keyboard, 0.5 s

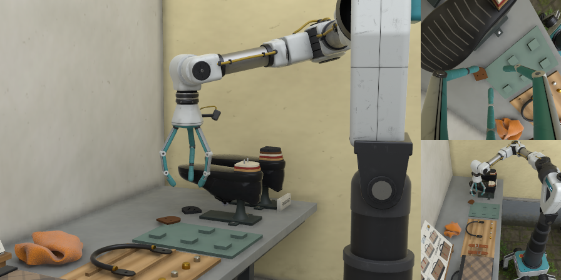R -59 352 1591, 0 100 0, -14 0 -99, 67, tips 0 -40 199, 34 20 199, -35 20 200. Base. Camera 477, 0 15 99, 100 0 0

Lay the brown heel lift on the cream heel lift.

> a23 f47 w25 q12
